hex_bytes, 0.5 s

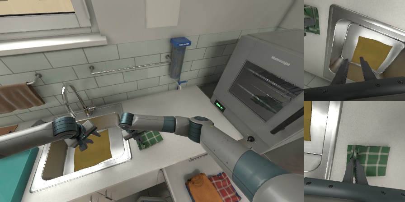R -77 734 367, 16 98 11, 91 -20 37, 7. L -331 639 330, 0 95 32, -68 24 -69, 39. Base. Head 3 45. Camera 1669, 0 71 71, 100 0 0

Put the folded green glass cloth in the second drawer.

8067567EE89180D80AD03800800800800800800B17800800800800800
